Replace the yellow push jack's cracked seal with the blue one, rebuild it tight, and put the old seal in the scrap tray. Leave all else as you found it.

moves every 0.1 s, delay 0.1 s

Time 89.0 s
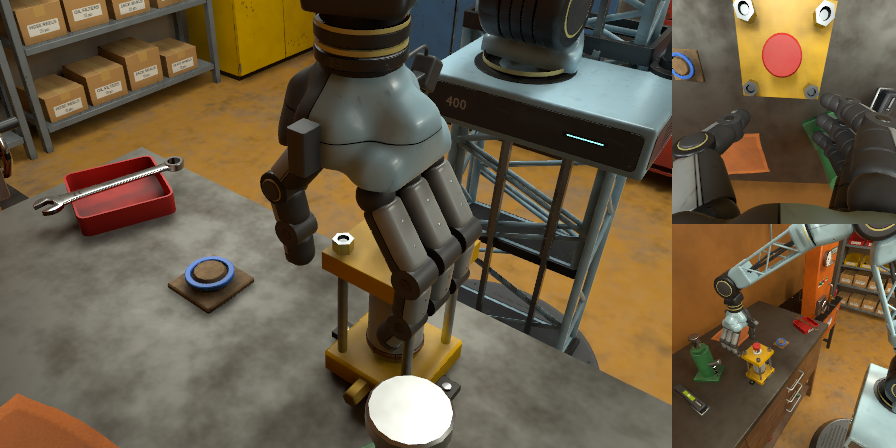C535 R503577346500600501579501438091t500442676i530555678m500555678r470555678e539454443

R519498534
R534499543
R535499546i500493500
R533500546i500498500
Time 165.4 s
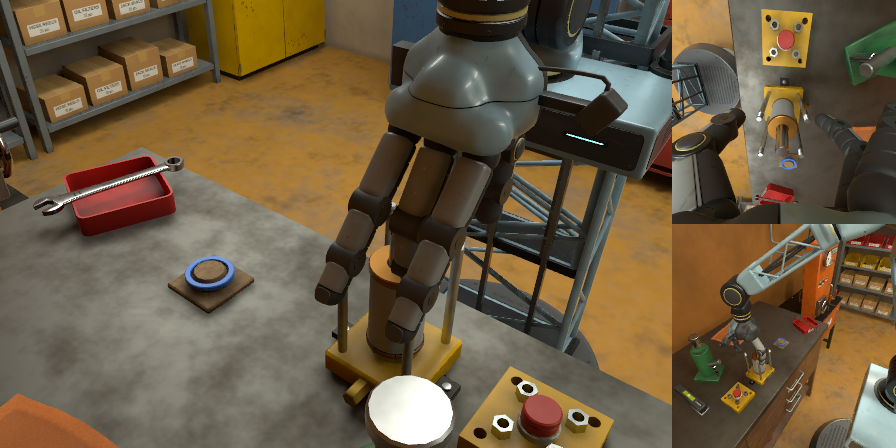C535 R524574356501600500439501421093t500435676i530625657m500552678r470625657e550447452

R487501510t500509500m500497500
R489501508t500509500
R491501506t500498500m500499500
R493500505t500507499i500498501m500485498r500498502
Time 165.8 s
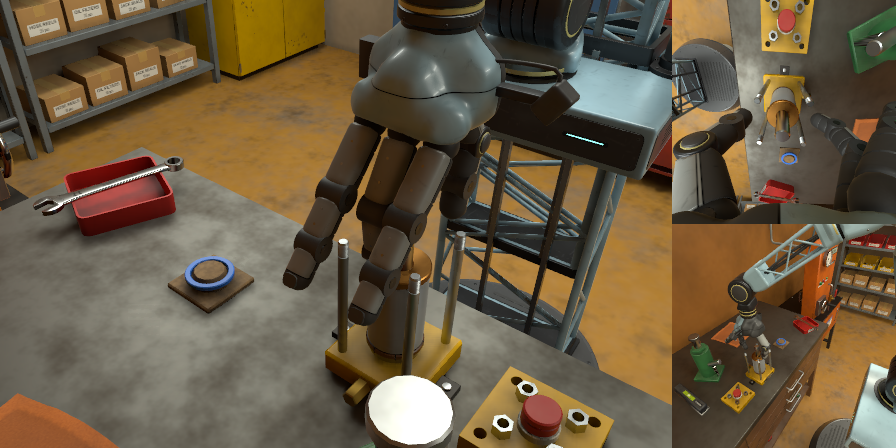C535 R519575360501600500439501421079t500445676i530625657m500547678r470625657e550447454

R495500504t500501500i500500499m500499500r500499500
R496500504t500504500i500501499
R497500503t500503500r500502498
R498500502r500503497
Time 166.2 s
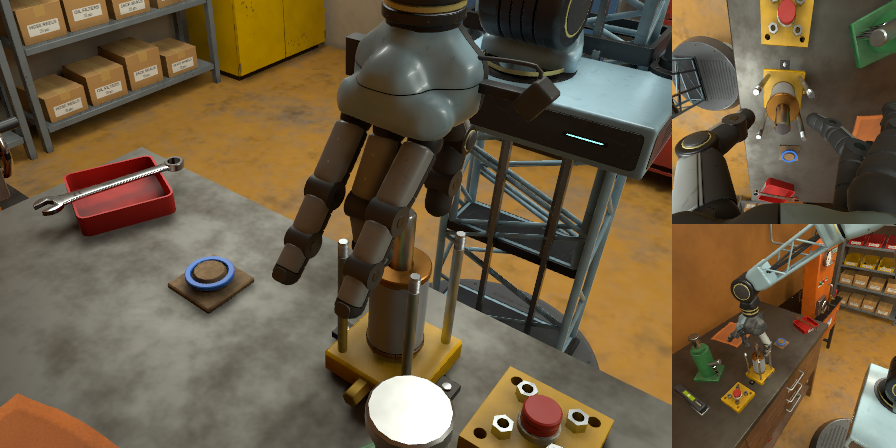C535 R516575362501600500439501421072t500448676i530624657m500543678r470621660e549446455

R499500501r500503497
R499500501r500505496
Rt500501500r500505496
hold
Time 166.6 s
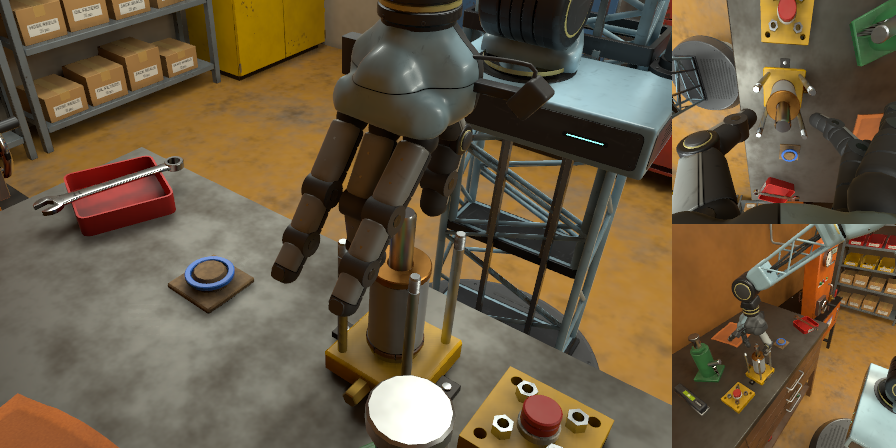C535 R516575362501600500439501421073t500450676i530625656m500546678r470620661e549446456

Rr500502498
hold
hold
hold
R499507501
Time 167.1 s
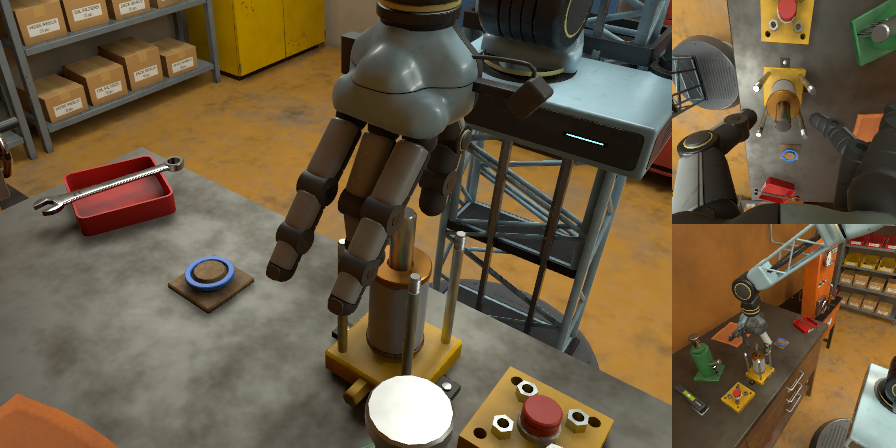C535 R516575362501600500439501421072t500451676i530625656m500546678r470624657e549446456

R499514501
R499520501
R500521500
R500522501
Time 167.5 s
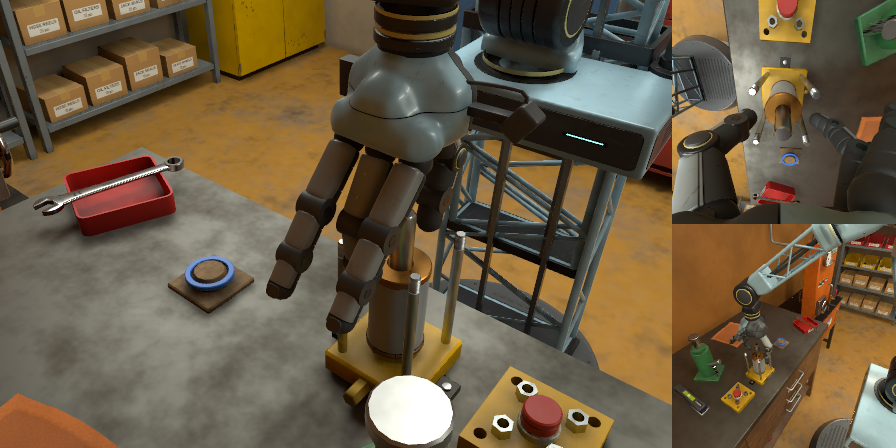C535 R515581363501600500439501421072t500451676i530625656m500546678r470624657e548447454

R500522500
R500518500
R500512500
R500506500
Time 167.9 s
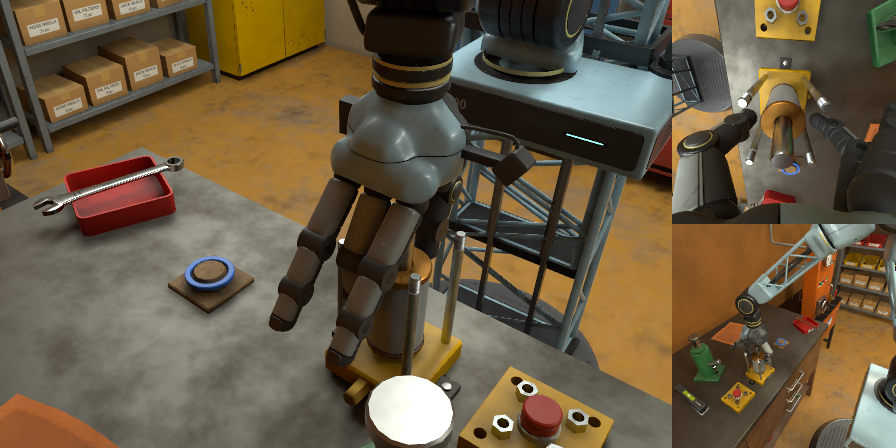C535 R515589363501600500439501421072t500451676i530625656m500546678r470624657e545449450

R500503500
R500502500
hold
Rt500502500m500498500
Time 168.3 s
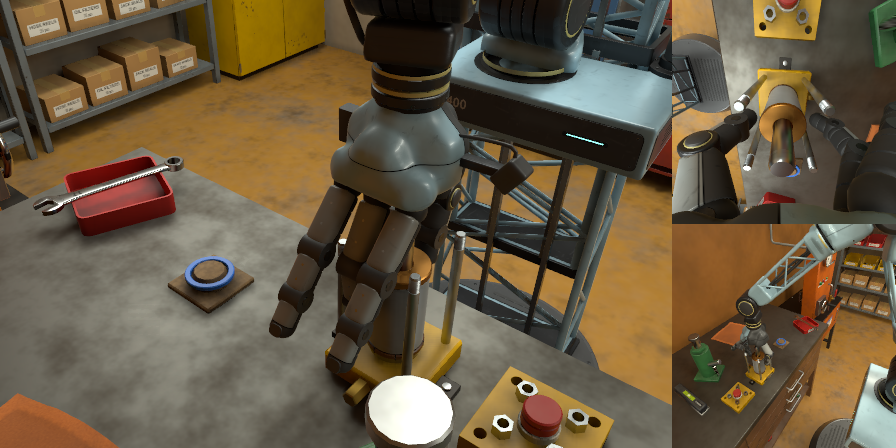C535 R515590363501600500439501421072t500451676i530625656m500546678r470624657e544450449

Rt500505500m500495500
hold
Rt500505500m500495500
Rt500505500m500495500
Rt500505500m500495500
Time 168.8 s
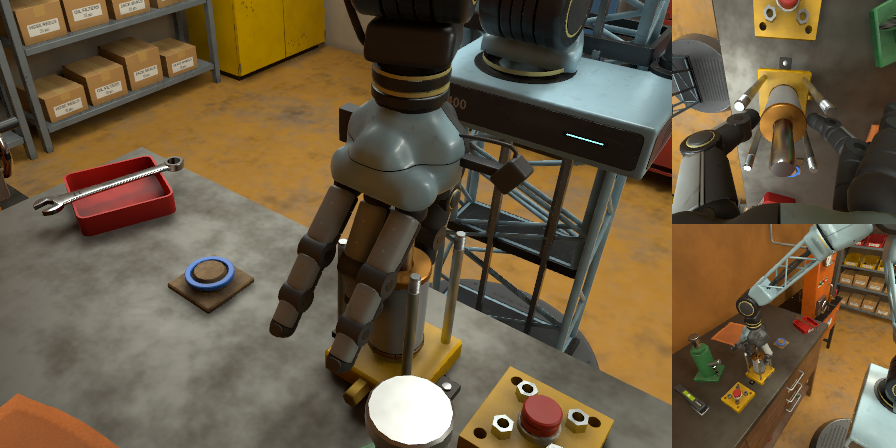C535 R515590363501600500439501421063t500455676i530625656m500541678r470624657e544450449

Rt500505500m500495500
Rt500505500m500495500
Rt500505500m500495500
Rt500505499i500499501m500493499
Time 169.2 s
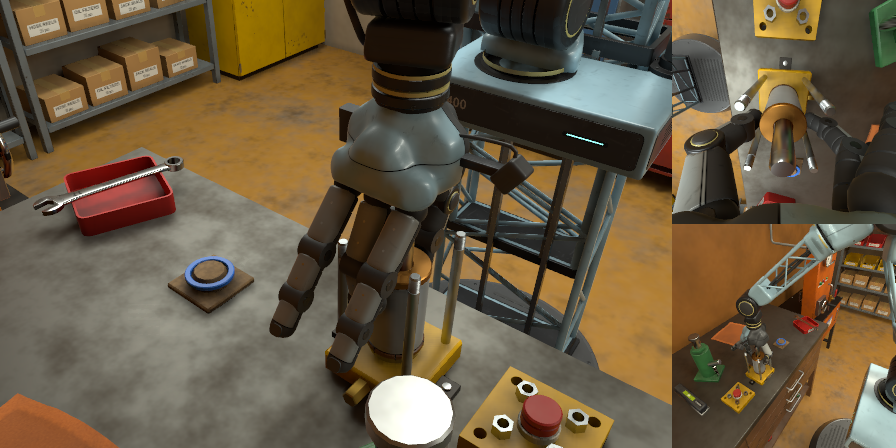C535 R515590363501600500439501421053t500460676i530625656m500536678r470624657e544450449

Rt500513497i500493506m500480495r500495505
Rt500522494m500468489r500493506
Rt500524493i500493506m500465487r500493506
Rt500525493i500492506m500464487r500492506
Ri500492506r500492506
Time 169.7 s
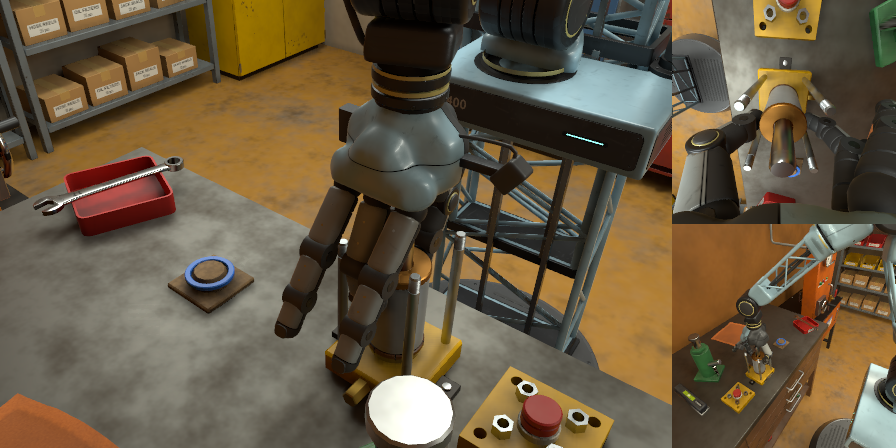C535 R515591363501600500439501421049t500462676i530618663m500534678r470618663e544450449

Ri500492506r500492506
Ri500492505r500492505
R501497500i500492505r500493504
R501494500
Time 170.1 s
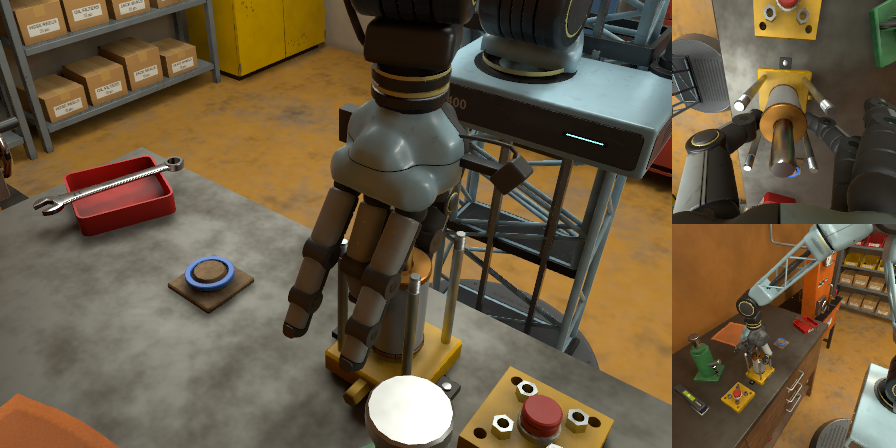C535 R515591363501600500439501421049t500462676i530607670m500534678r470607670e544450449

R500492500i500493504r500494503
R500488500r500494503
R500482500r500494503
R500473500i500497501r500494503
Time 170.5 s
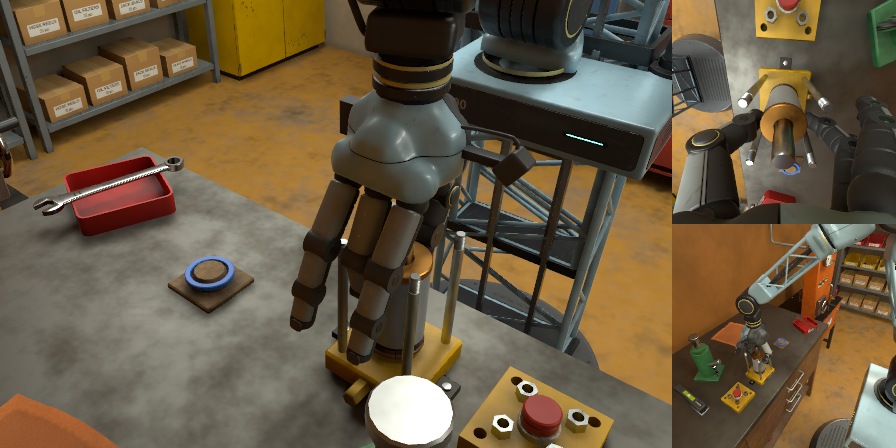C535 R516588363501600500439501421049t500462676i530600674m500534678r470600674e545449450

R500467500
R500466500
R500466501i500497501r500498501
R500466501
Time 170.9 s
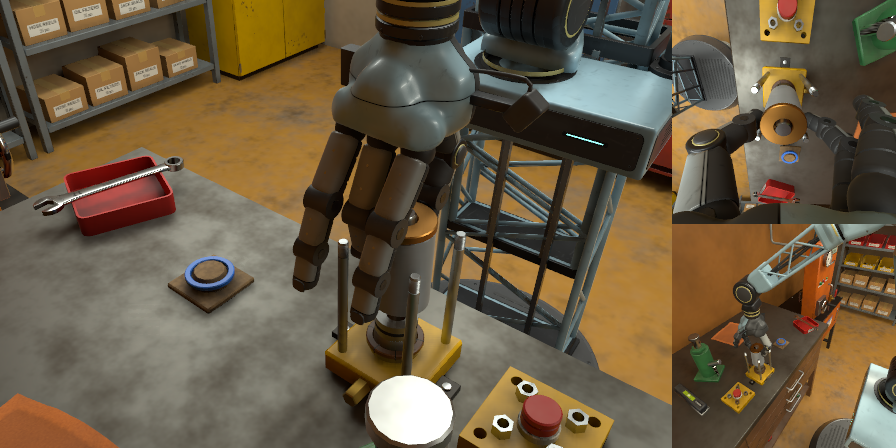C535 R516576363501600500439501421049t500462676i530598675m500534678r470596676e549447455

R499465500
R499466500
R499466500
R500467501
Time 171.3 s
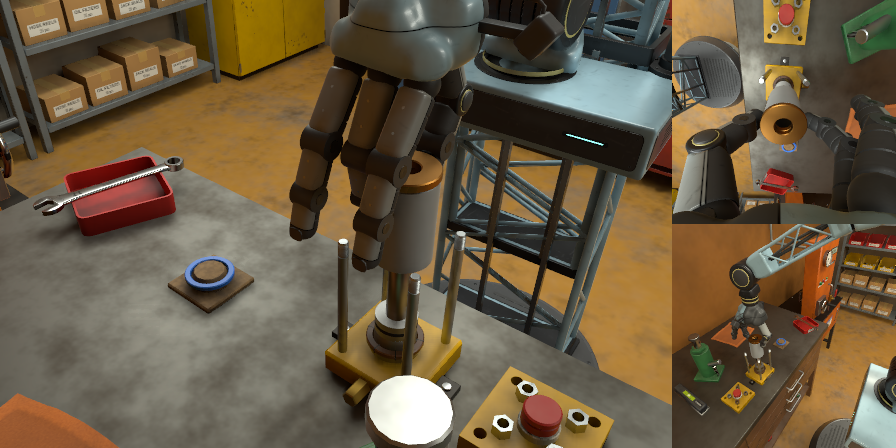C535 R515563362501600500439501421049t500462676i530595676m500534678r470595676e553444460

R501468501
R500470500
R500477500
R500485500
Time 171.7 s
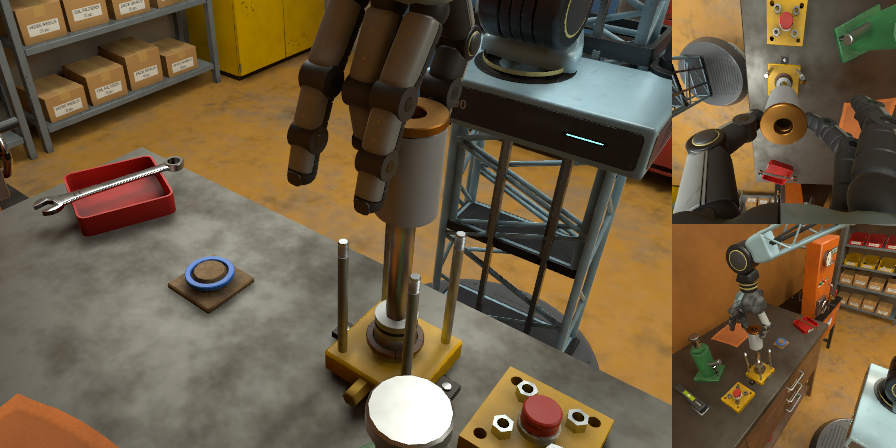C535 R515551363501600500439500421049t500462676i530595676m500534678r470595676e556443463

R500492500
hold
R500497501
hold
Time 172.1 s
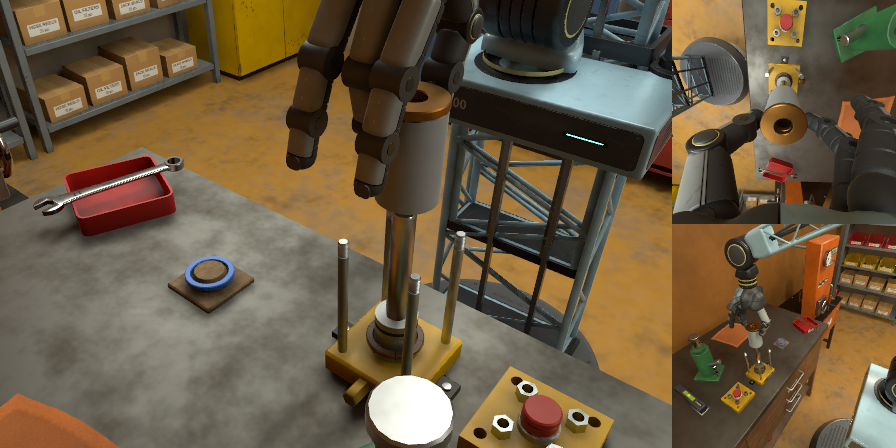C535 R515549362501600500439501421049t500462676i530595676m500534678r470595676e556443464

hold
hold
R495492496
R489489490
R481499481
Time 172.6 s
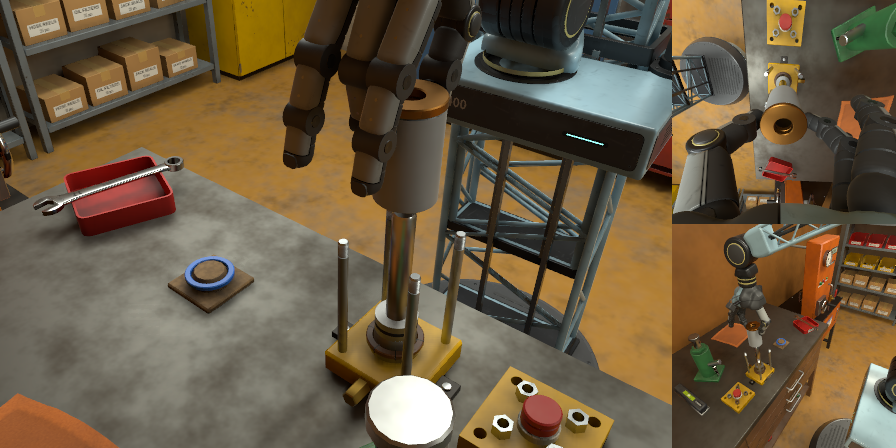C535 R514548362501600500439501421049t500462676i530595676m500534678r470595677e556443464

R475515475
R471530471e467517467
R470537471
R471541473
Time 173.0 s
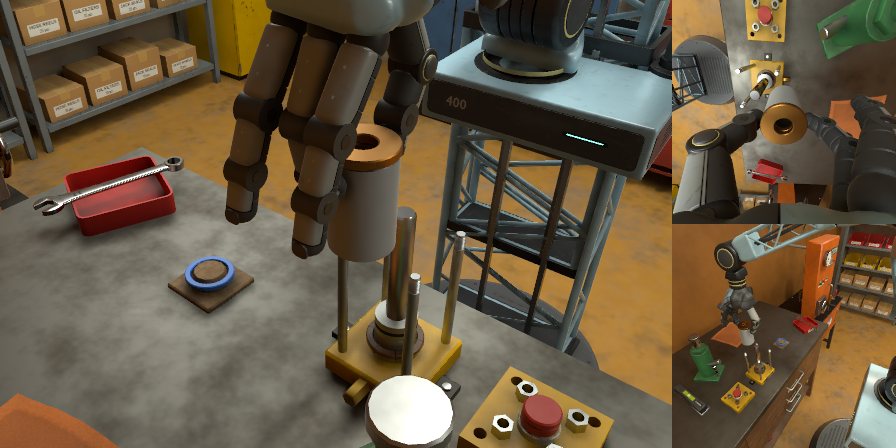C535 R504556351501600501439502421049t500462676i530595676m500534678r470595677e547447454

R472543473
R473544473
R473544474
R474544475
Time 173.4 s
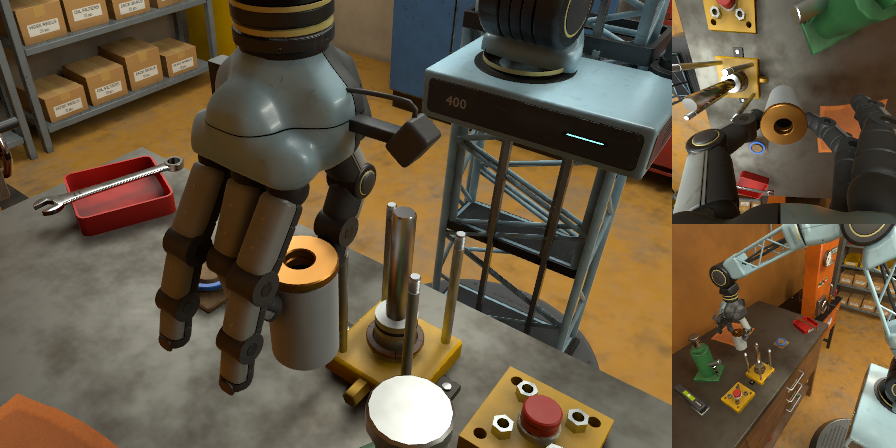C535 R492575340502600501439502421049t500462676i530595676m500534678r470595677e534457439

R476543476
R478539478
R481532482
R488522489
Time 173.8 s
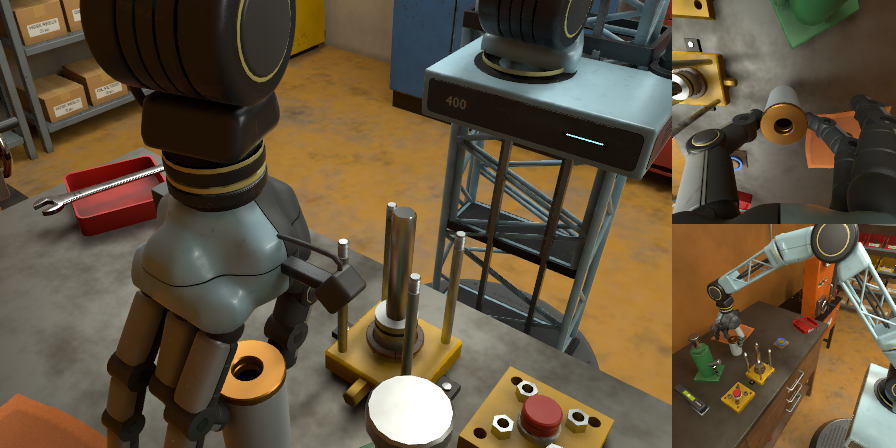C535 R483593330502600501439502421049t500462676i530595676m500534678r470595677e524470426

R494515494
R498509498
R500508500
R500506501
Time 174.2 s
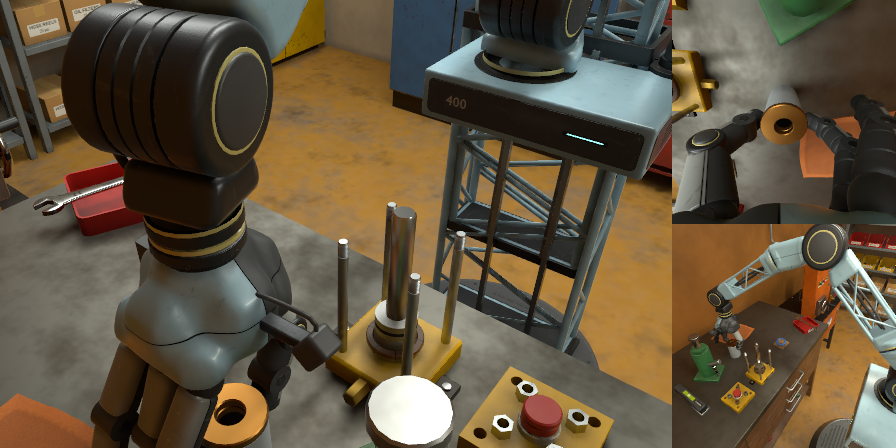C535 R480600328501600500439501421049t500462676i530595676m500534678r470595677e520476421

R500502500
hold
hold
hold
R500503500t500512497m500481495
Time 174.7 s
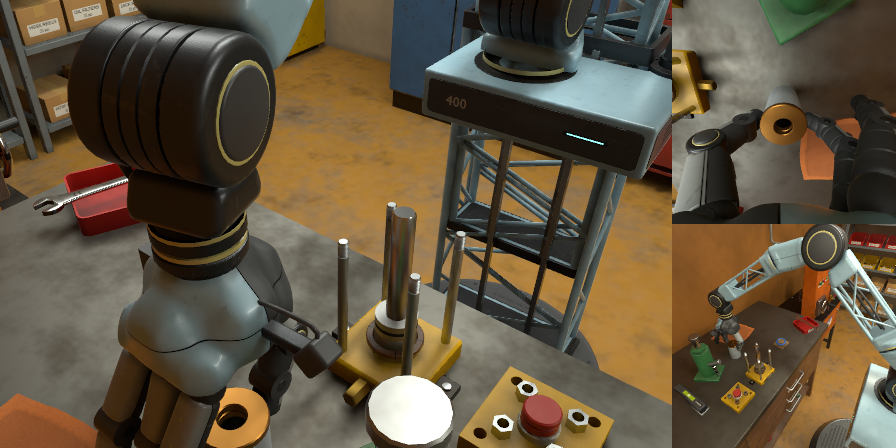C535 R480601328501600500439501421049t500462676i530595676m500534678r470595677e520476421

Rt500499500m500499500
Rm500501500
hold
Rt500501500m500501500
Rt500499500
